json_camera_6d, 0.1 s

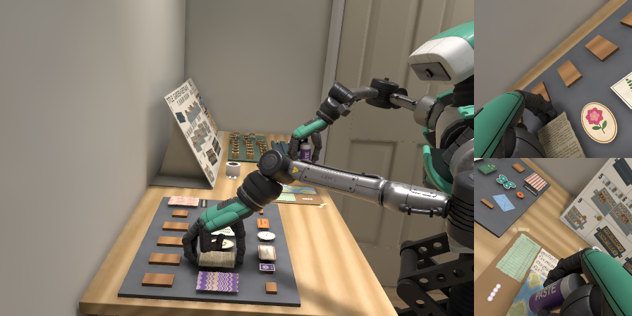R 202 13 1216, 1 96 27, -100 1 0, 24, tips 15 26 124, 24 65 125, 6 64 124, -10 43 56, -22 42 51. L -41 194 808, -7 96 26, 100 7 1, 76, tips 15 -1 125, 24 -92 126, 6 -92 125, -9 -40 65, -21 -39 59. Base. Camera 440, 6 -96 -28
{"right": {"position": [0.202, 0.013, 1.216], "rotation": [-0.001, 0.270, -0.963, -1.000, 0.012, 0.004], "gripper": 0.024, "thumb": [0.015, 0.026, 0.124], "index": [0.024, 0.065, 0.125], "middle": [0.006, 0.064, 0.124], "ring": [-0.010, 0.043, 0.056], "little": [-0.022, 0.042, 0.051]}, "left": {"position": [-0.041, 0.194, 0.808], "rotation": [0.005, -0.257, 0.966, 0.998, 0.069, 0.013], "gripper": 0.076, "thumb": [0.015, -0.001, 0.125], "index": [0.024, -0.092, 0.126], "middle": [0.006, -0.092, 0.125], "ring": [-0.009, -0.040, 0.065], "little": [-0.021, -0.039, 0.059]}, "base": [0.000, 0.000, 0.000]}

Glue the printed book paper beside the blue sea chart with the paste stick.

{"right": {"position": [0.202, 0.013, 1.216], "rotation": [-0.001, 0.276, -0.961, -1.000, 0.017, 0.006], "gripper": 0.009, "thumb": [0.017, 0.041, 0.120], "index": [0.023, 0.055, 0.122], "middle": [0.006, 0.059, 0.123], "ring": [-0.010, 0.042, 0.056], "little": [-0.022, 0.042, 0.051]}, "left": {"position": [-0.041, 0.196, 0.808], "rotation": [0.005, -0.258, 0.966, 0.998, 0.069, 0.013], "gripper": 0.078, "thumb": [0.015, 0.000, 0.125], "index": [0.024, -0.094, 0.125], "middle": [0.006, -0.094, 0.125], "ring": [-0.010, -0.040, 0.066], "little": [-0.021, -0.039, 0.060]}, "base": [0.000, 0.000, 0.000]}
